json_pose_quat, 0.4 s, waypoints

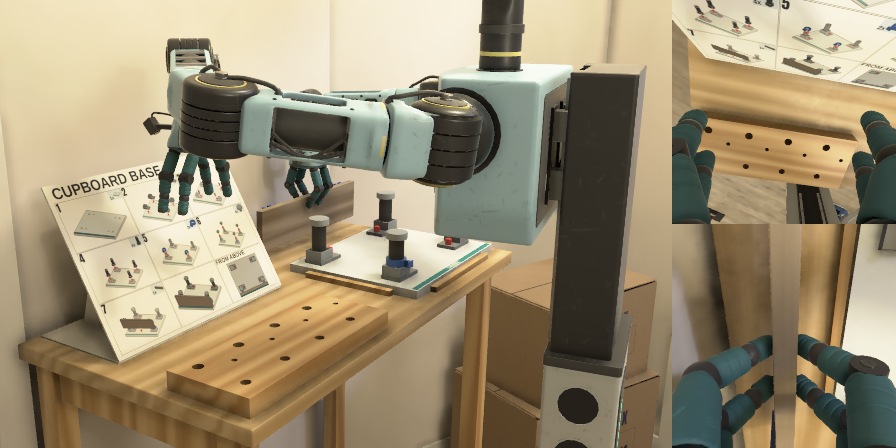R 569 -418 75, 0 0 -100, -99 16 0, 9, tips 18 -12 130, 19 13 131, -19 13 130, -19 -13 130. L 514 122 208, 0 0 -100, 0 -100 0, 112, tips 19 66 131, 19 -66 131, -19 -66 131, -19 66 131. Base. Camera -196 1178 512, 39 -88 -27, -92 -40 0
{"right": {"position": [0.569, -0.418, 0.075], "rotation": [0.003, 0.648, -0.762, 0.000], "gripper": 0.009, "thumb": [0.018, -0.012, 0.130], "index": [0.019, 0.013, 0.131], "middle": [-0.019, 0.013, 0.130], "ring": [-0.019, -0.013, 0.130]}, "left": {"position": [0.514, 0.122, 0.208], "rotation": [0.001, -1.000, 0.000, 0.001], "gripper": 0.112, "thumb": [0.019, 0.066, 0.131], "index": [0.019, -0.066, 0.131], "middle": [-0.019, -0.066, 0.131], "ring": [-0.019, 0.066, 0.131]}, "base": [0.000, 0.000, 0.000]}

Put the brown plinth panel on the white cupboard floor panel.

{"right": {"position": [0.568, -0.418, 0.152], "gripper": 0.000, "thumb": [0.018, 0.011, 0.118], "index": [0.019, -0.022, 0.108], "middle": [-0.019, -0.020, 0.109], "ring": [-0.019, 0.020, 0.109]}, "left": {"rotation": [0.000, -1.000, 0.000, 0.001]}}
